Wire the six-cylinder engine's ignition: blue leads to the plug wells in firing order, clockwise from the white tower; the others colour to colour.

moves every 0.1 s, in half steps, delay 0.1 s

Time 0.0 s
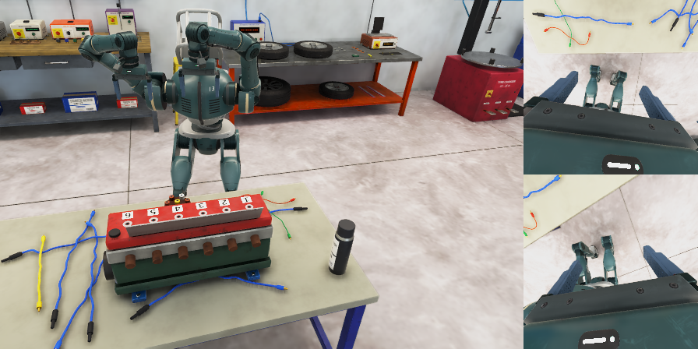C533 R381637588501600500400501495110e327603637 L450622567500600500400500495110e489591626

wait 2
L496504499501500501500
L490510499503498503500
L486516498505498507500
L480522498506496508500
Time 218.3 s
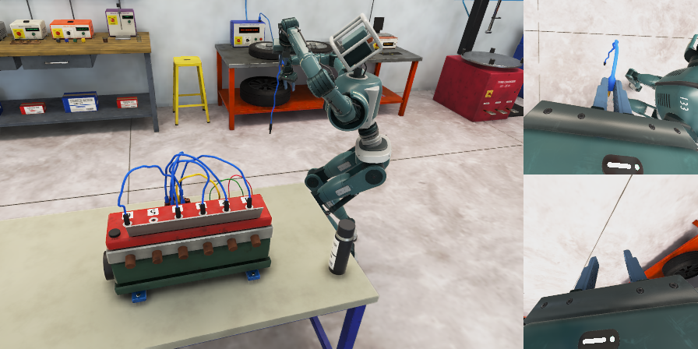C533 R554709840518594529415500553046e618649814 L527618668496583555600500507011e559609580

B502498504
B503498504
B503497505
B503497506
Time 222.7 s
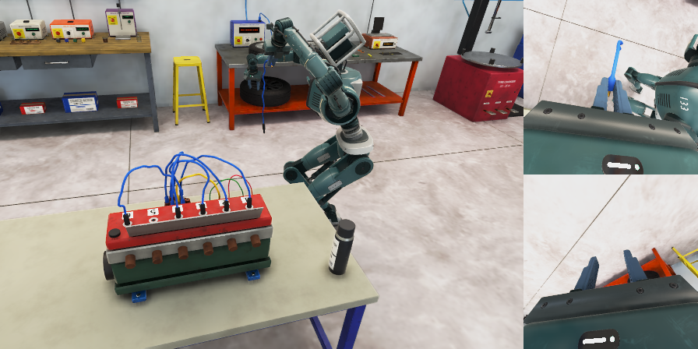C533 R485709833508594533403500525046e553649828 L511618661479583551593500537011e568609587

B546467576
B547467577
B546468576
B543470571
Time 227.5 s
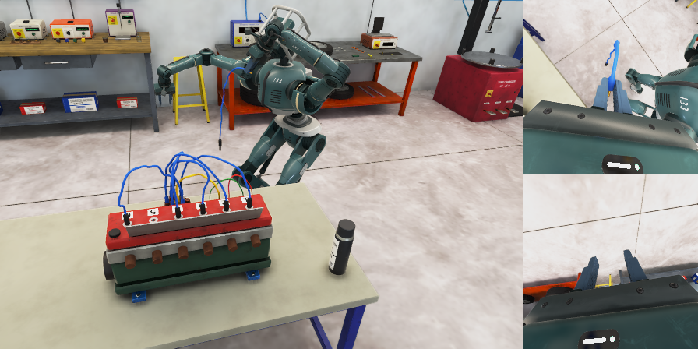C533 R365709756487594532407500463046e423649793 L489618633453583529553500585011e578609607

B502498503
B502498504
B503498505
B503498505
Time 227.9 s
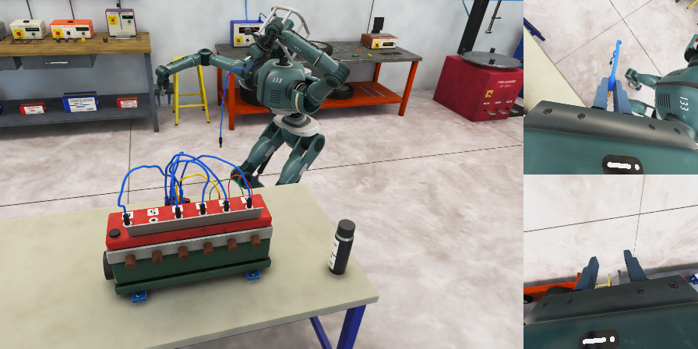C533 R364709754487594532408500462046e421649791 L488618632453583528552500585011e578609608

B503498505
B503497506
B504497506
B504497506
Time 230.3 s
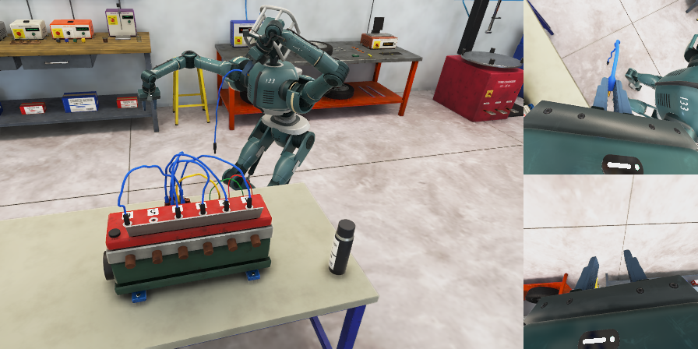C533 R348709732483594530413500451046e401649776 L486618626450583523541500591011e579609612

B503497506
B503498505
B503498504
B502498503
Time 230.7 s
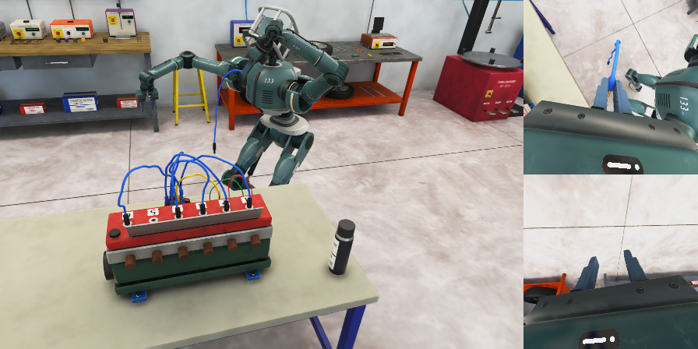C533 R346709729483594530413500450046e398649774 L486618625449583522540500592011e579609612

B501498503
B501499503
B502499503
hold
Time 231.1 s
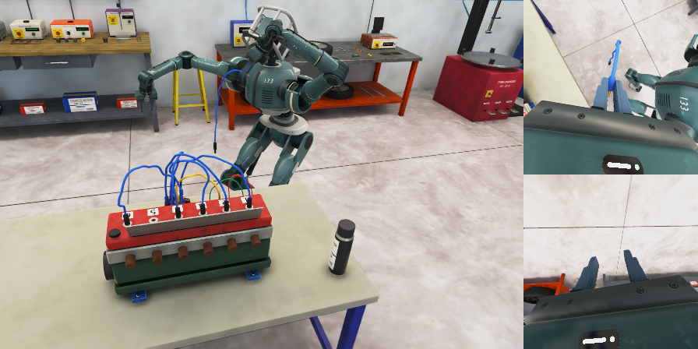C533 R345709727482594530414500449046e397649773 L486618625449583522539500592011e579609613

B501500501
hold
B501499502
B504496508
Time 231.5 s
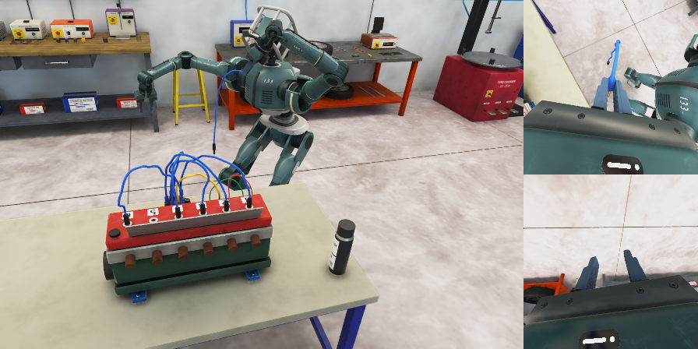C533 R345709726482594529414500449046e397649772 L486618624449583521539500592011e579609613

B512490520
B521484535
B530478549
B536474560
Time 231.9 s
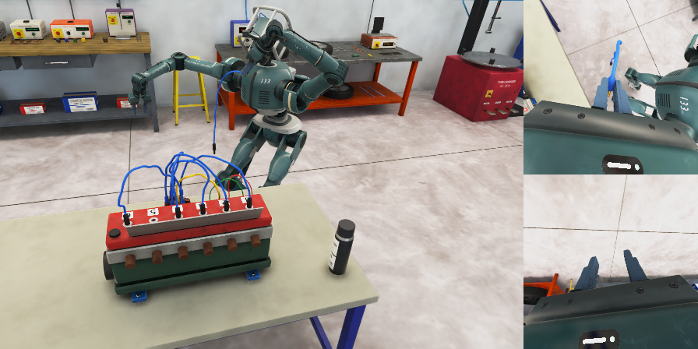C533 R336709709480594528419500441046e383649758 L485618619447583517531500595011e579609616

B542470569
B545468574
B546467576
B545468574
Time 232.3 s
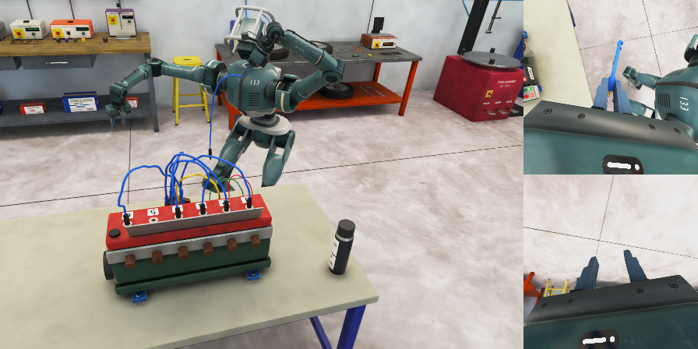C533 R320709664475594523433500426046e356649722 L485618607445583505510500599011e577609624

B543470570
B538473563
B532477553
B524483540
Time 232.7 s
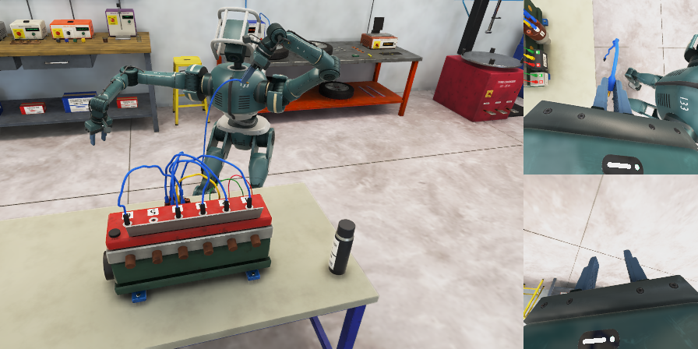C533 R314709622471594518448500415046e339649686 L486618597445583495492500600011e574609630

B515489526
hold
B501499502
B500499501
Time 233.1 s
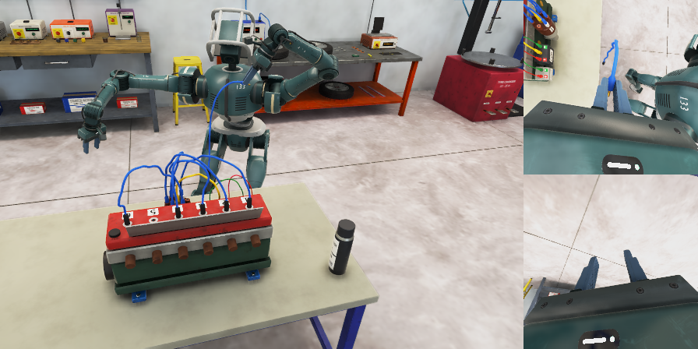C533 R314709611470594517452500412046e336649677 L488618594445583493487500599011e573609631

B502498503
B503497505
B504497506
B505496508
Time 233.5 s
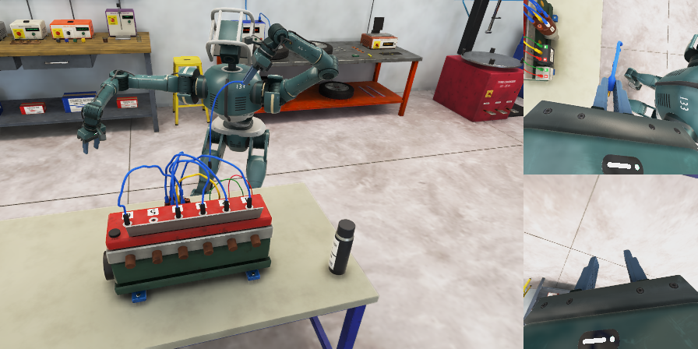C533 R314709609470594516453500412046e335649674 L488618594445583492486500599011e573609632

B505496509
B506495510
B507495511
B507494512
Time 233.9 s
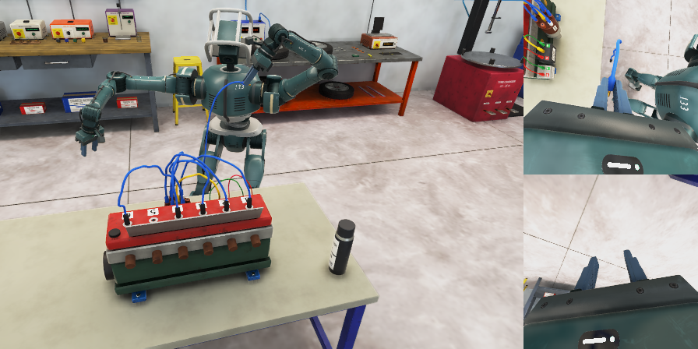C533 R314709602469594515455500411046e333649668 L488618592446583490483500599011e573609633

B507494513
B508494514
B509494515
B509493515
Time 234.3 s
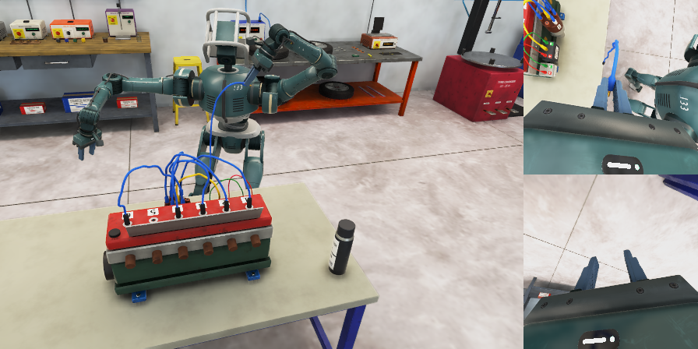C533 R315709593469594514459500409046e331649660 L489618590446583488479500598011e572609634

B508493515
B508493515
B509493515
B509493515
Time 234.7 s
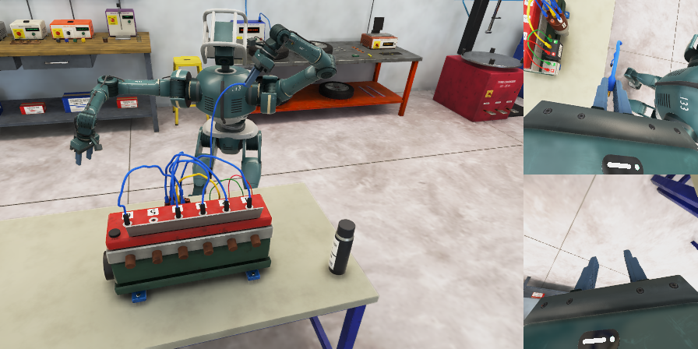C533 R316709583468594513463500407046e330649651 L490618588447583486475500597011e571609635

B509493514
B508494514
B508494514
B508494513
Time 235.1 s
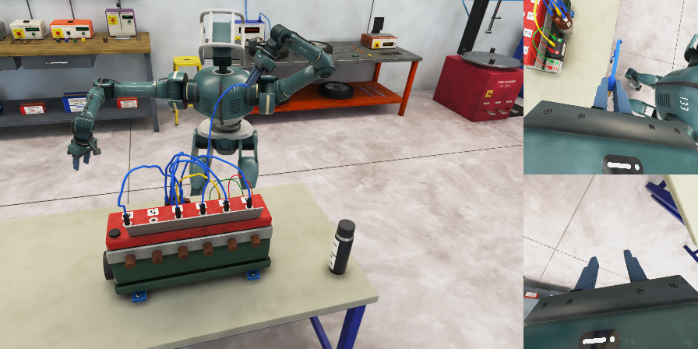C533 R318709574468594511467500406046e328649642 L491618586447583484471500596011e570609637

B507494512
B506495511
B506495510
B505496509
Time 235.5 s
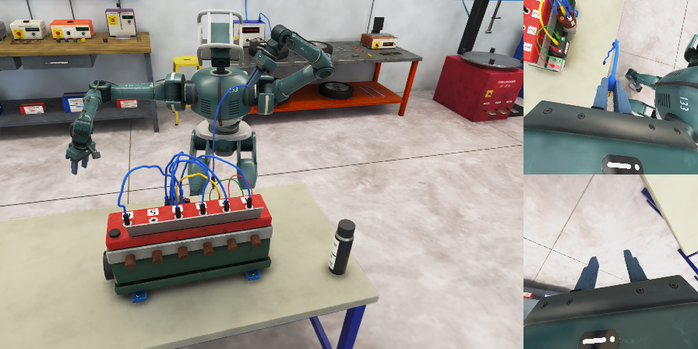C533 R319709567467594510470500405046e327649635 L492618584448583482468500595011e569609637

B505496508
B504497507
B503498505
B502499503
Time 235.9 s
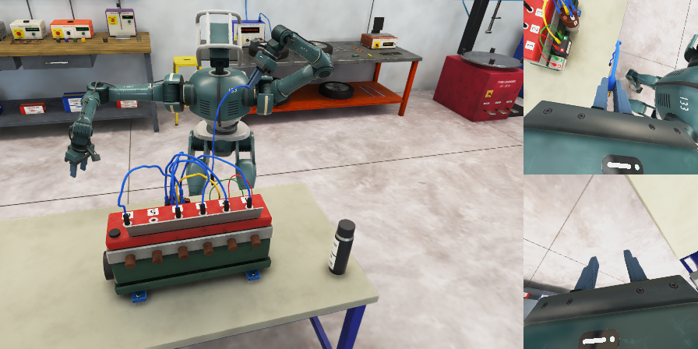C533 R320709562467594510472500404046e327649630 L493618583448583481466500594011e569609638

B501499502
hold
hold
hold
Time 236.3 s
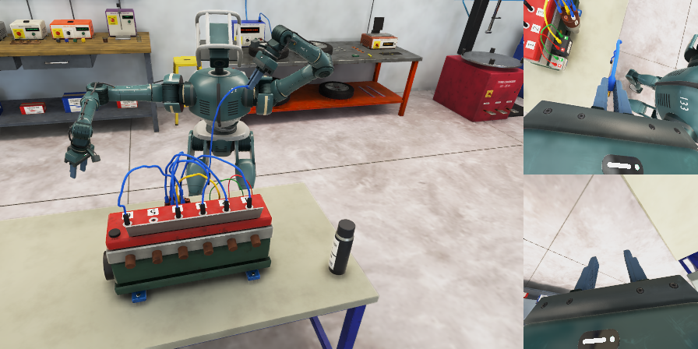C533 R320709561467594510472500404046e327649630 L493618583448583481466500594011e569609638

B501499501
B501499502
B502499503
B502499503
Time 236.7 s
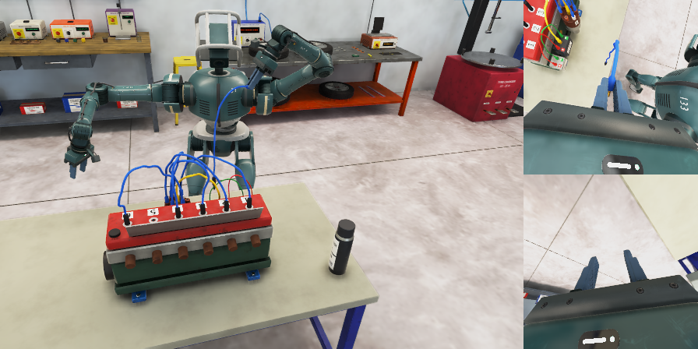C533 R320709560467594509473500404046e327649629 L493618583448583481465500594011e568609638

B502498503
B502498504
B502498505
B503498505
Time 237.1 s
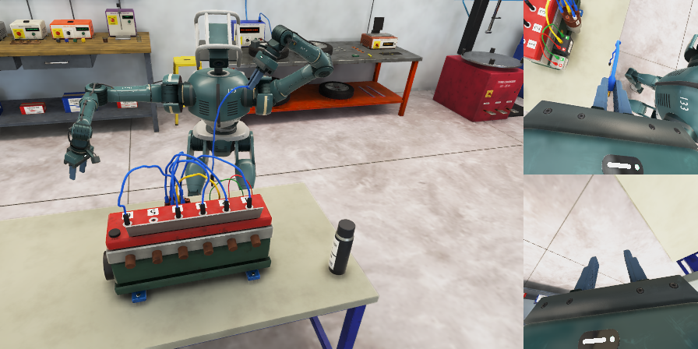C533 R321709558467594509474500404046e327649626 L493618582449583480464500593011e568609638

B503498505
B503497505
B503497506
B504497506
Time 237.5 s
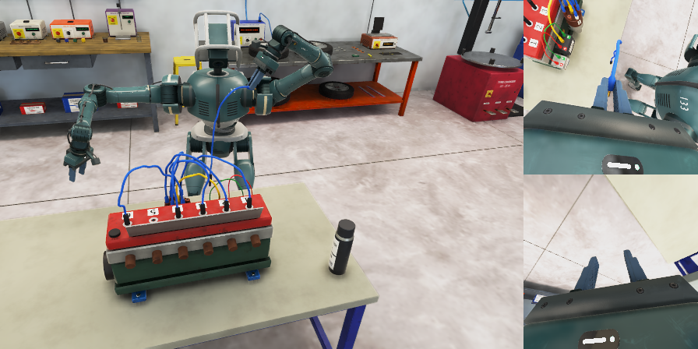C533 R322709554467594508475500403046e326649623 L494618581449583479463500593011e568609639

B504497506
B504497507
B504497507
B504497507
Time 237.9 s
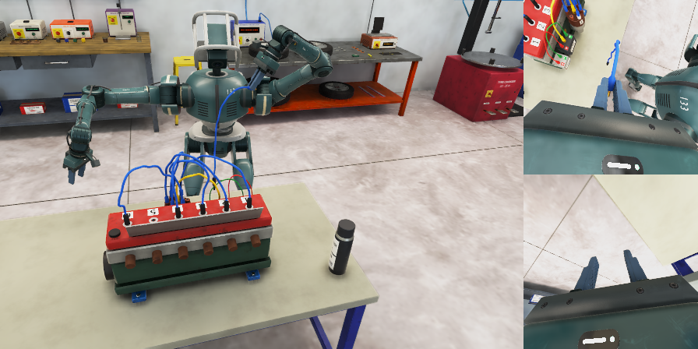C533 R323709550467594508477500403046e326649619 L494618580449583478461500592011e567609639

B504496507
B504496508
B505496508
B505497508
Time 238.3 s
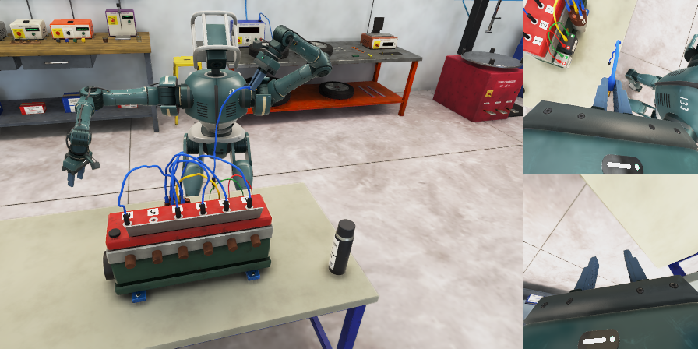C533 R324709545466594507479500402046e326649614 L495618579450583477459500591011e567609640

B505497507
B504497507
B504496508
B504496508
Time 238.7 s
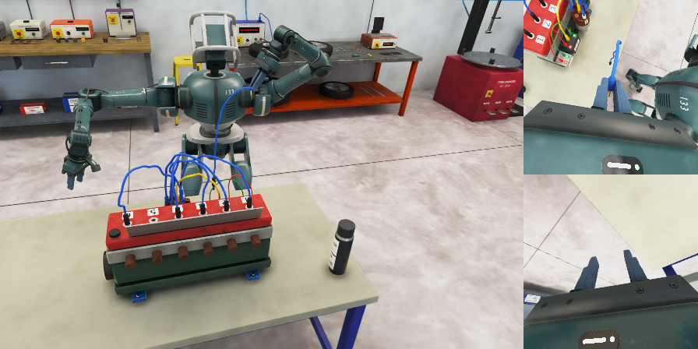C533 R326709541466594506481500402046e326649609 L496618578450583476457500590011e566609640

B504496508
B504497507
B504497507
B504497507
